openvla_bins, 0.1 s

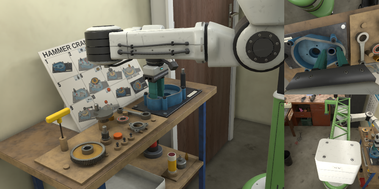R 56 2 1189, 7 92 38, -60 34 -72, 33. Base. Camera 1376, -7 -92 -38

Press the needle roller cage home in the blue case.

128 128 128 129 128 127 37 128 128 128
